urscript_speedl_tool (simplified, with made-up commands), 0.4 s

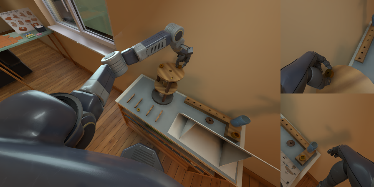R 665 423 34, 0 100 0, 39 0 92, 96, tips 15 -12 123, 21 106 124, 4 106 125, -13 107 122, -28 104 102. L 260 398 500, 0 100 0, -91 0 -41, 8, tips 7 -30 124, 24 -62 126, 6 -45 69, -10 -42 62, -22 -41 56. Base. Head 23 55. Camera 723, 0 82 57, 100 0 0

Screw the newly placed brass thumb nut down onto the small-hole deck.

right: speedl(in_tool([0.000, 0.000, 0.000, 0.00, 0.00, 0.00]), a=5)
right: rq_move(0)
right: set_thumb([0.000, 0.000, 0.000])
right: set_index([0.000, 0.000, 0.000])
right: set_middle([0.000, 0.000, 0.000])
right: set_ring([0.000, 0.000, 0.000])
right: set_little([0.000, 0.000, 0.000])
left: speedl(in_tool([0.000, 0.000, 0.000, 0.00, 0.00, 0.00]), a=5)
left: rq_move(247)
left: set_thumb([-0.021, 0.024, 0.005])
left: set_index([0.021, -0.022, 0.008])
left: set_middle([0.000, 0.000, 0.000])
left: set_ring([0.000, 0.000, 0.000])
left: set_little([0.000, 0.000, 0.000])
set_base([0.000, 0.000, 0.000])
set_head([0.00, 0.00])
